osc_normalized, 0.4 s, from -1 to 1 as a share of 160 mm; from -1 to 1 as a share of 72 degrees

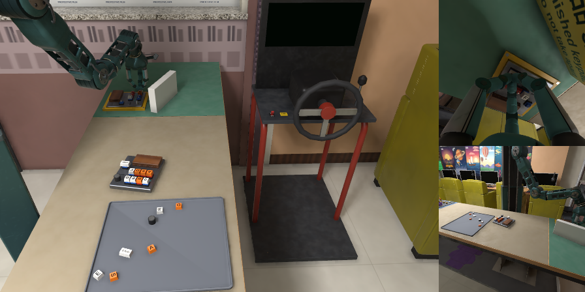R 490 325 854, 0 0 -100, -58 -81 0, 0, tips 0 -8 153, 6 4 153, -7 4 153. Base. Camera -61 -949 1495, 50 64 -58, 79 -62 1

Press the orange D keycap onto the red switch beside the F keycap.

[-0.002, 0.001, 0.039, 0.000, 0.000, 0.000, 1.00, 0.000, 0.000, 0.000, 0.000, 0.000, 0.000, 0.000, 0.000, 0.000, 0.000, 0.000, 0.000]
